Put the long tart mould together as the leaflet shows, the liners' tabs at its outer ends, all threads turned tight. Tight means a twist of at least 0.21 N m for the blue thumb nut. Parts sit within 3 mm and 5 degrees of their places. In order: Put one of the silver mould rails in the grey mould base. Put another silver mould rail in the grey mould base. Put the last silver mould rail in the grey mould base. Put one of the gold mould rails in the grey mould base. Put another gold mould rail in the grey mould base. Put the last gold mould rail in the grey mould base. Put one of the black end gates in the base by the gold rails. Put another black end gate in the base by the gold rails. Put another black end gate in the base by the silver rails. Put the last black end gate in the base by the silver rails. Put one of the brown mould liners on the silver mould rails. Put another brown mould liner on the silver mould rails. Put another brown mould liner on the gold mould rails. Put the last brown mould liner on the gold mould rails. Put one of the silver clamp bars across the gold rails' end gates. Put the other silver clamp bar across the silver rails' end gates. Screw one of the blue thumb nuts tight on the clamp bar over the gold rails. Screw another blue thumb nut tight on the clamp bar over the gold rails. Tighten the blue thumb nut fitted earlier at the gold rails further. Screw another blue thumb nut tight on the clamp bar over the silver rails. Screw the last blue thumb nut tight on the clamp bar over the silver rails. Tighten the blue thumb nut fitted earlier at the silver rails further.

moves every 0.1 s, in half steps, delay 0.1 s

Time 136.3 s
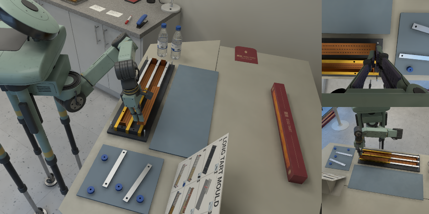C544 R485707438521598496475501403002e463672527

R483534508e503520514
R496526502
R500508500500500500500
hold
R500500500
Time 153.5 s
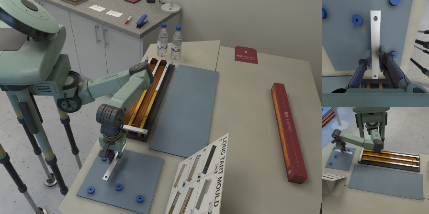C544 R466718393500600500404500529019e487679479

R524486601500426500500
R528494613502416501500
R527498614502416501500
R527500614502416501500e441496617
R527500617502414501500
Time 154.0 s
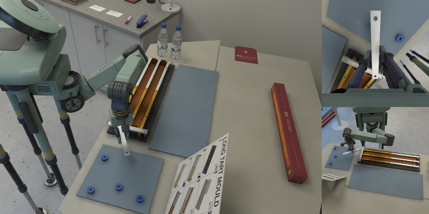C544 R472714419500600499407500464019e477674507

R528498616502416501500
R528498616502414501500
R528500616502414501500
R528500616501414498500
R527498614501414498500
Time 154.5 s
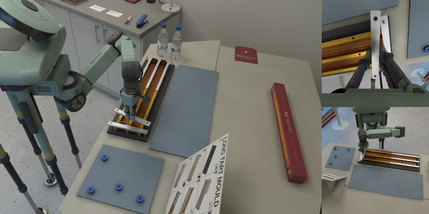C544 R479714450500600499461499408019e455673535

R527498617502414501500
R529498618502414501500
R530498617503414499500e418498532
R528498613503416499500e443522531
R528498616500414500500e448524527
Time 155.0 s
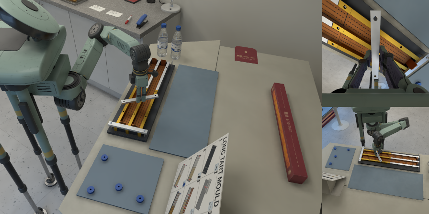C544 R487714481500600500539500408019e430673549

R529500614500416500500e450508517
R528498616503416499500e458506513
R528498616503416499500e471512511
R529500614500416500500e474504507
R530500617500414500500e481502504
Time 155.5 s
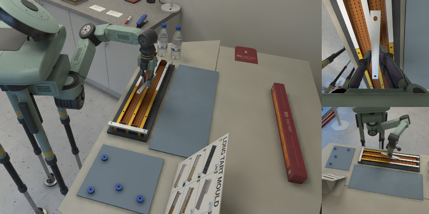C544 R494714512500600500593500463019e417677554

R529498614503416499500e489502502
R529498614503416499500e497500501
R529498614503416499500e507502500
R528498613503416499500
R530500617503414499500
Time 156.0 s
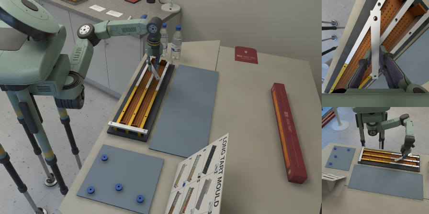C544 R501714543500600499591500541019e415678555

R531498615503414499500
R527498603501422498500
R526500594501430498500
R519508568503450499500
R514512541503468499500
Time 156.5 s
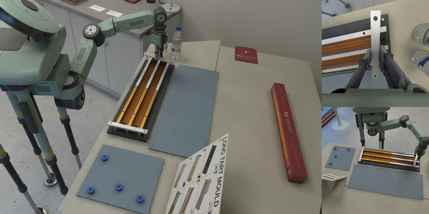C544 R508714572500600499539501592019e423677553

R509508516503486499500
R504502505
hold
hold
hold
hold
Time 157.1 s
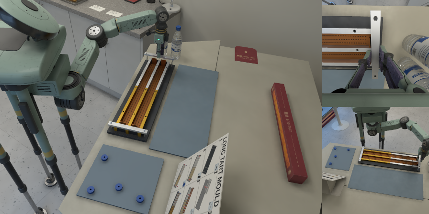C544 R510716578500600500525500597019e426677552

hold
R501498498
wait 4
R503500499
R504504498
R501508498
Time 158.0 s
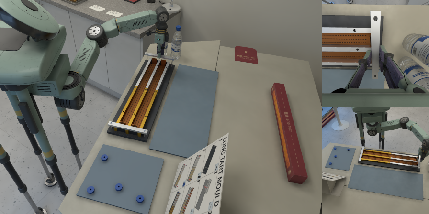C544 R510716578500600500525500597019e426678552

R500510500
R500510500
R500510500
R500508500
R500508500
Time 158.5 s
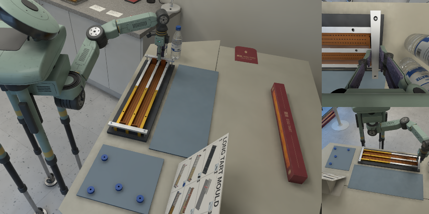C544 R510720577500600500525500597019e426679553

R500508500
R498508499
R498508499
R500508500
hold
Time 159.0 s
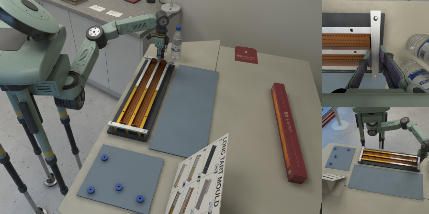C544 R510722577500600500525500597019e425680554

hold
hold
R498500499500500500510
hold
R500500500
hold
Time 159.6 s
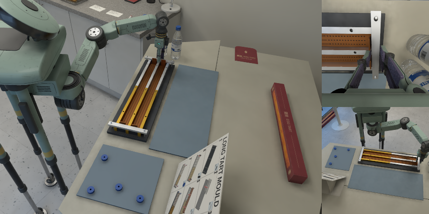C544 R510723577500600500525500597027e425680554

hold
hold
hold
R500480500
R500460493500502500508
R496458466500510500500
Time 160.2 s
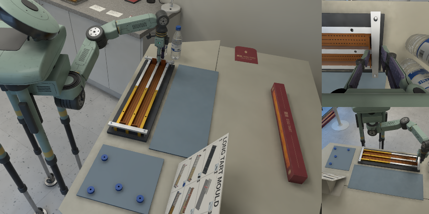C544 R510720577500600500525500597030e425680553

R495470436500520500500
R492486408500528500500e478498504
R490496390500532500500e480508508
R489500377499536502500e487504505
R490500372499538502500e496498499
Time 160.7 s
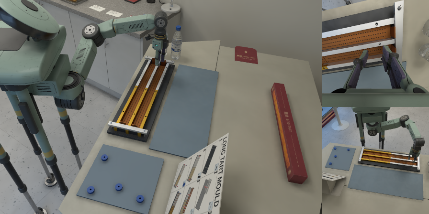C544 R508715556500600501546499589038e421677553

R489500370497538501500
R489500370497538501500
R490500368497538501500
R490500368499538502500
R490500368499538502500e542496487
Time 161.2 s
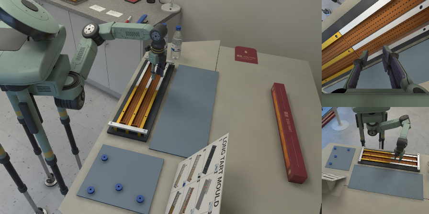C544 R505715521500600501574499568038e422675552

R489500370497538501500
R489500370497538501500
R489500370497538501500e567504475
R491500371497538501500e576508469
R491502371499538502500e578498459
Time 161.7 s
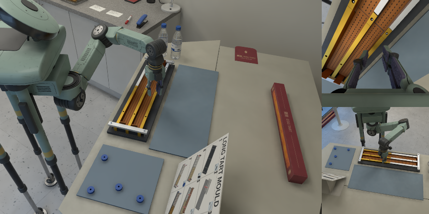C544 R502715486500600500592500538038e436673547

R490500372500538500500
R488500371498538499500
R491500371497538501500
R491500371497536501500e576492426
R490500372498536499500e574494419
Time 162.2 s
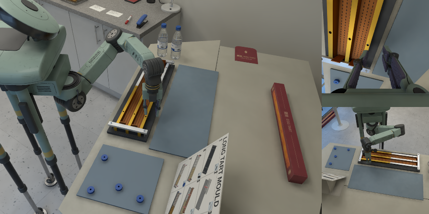C544 R500715452500600501600500504038e456670532

R490500372498538499500e568494411
R491498373498538499500e577516404
R489500370497538501500e579528394
R490502372499536502500e561516389
R490502372500536500500e544504385
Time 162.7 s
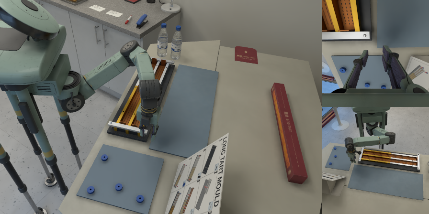C544 R497715418499600500595501469038e476672507

R490498372498536499500e532502384
R490500372497538498500e525506381
R490500375497538498500e515510382
R492500376498536499500
R492500376498536499500
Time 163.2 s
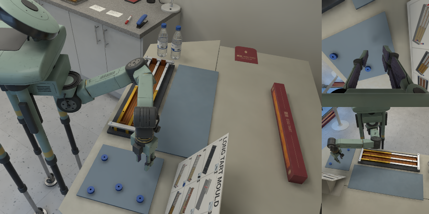C544 R494714384499600501579501439038e485673474

R492504383498534499500
R494518409497526498500
R497532433497520498500
R501544462
R502546487498504499500
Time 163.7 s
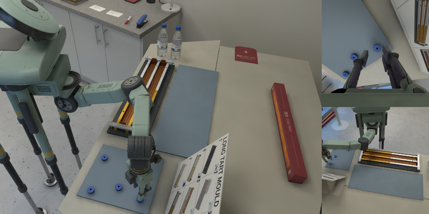C544 R491719359499600500561501421038e483677447

R504530501
hold
R502500501
hold
hold
hold
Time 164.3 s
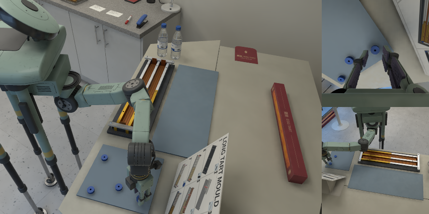C544 R492724358500600500561500420038e484680447

R499516502
R501530503
R501534503
R500526500
R500514500
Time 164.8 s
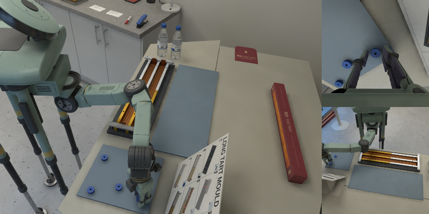C544 R492730358500600500561500421038e485682448

R500506500
hold
R500500500500500500462
hold
hold
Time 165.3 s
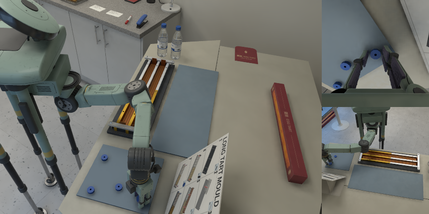C544 R492731358500600500561500420035e485683448

hold
hold
hold
hold
hold
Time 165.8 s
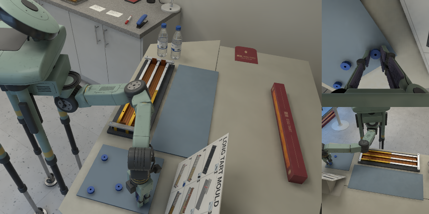C544 R492731358500600500561500420026e485683448

hold
hold
R500478500
R500454500
R498432503
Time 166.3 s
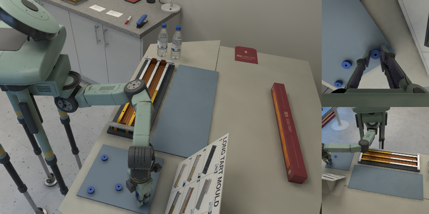C544 R492728358500600500561500421025e485682448

R494420508500498500500
R483432532500496500500
R473452561501492498500e504474555
R463476586500488500500
R454492604502486501500
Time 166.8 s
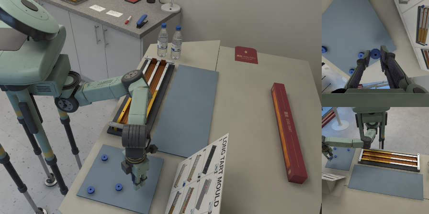C544 R488712367501600499564499423025e483674453

R447500614503484502500
R446500616502484504500
R444502619502482504500e490496614
R444502619501482503500e484500613
R445502617503484502500e477502610
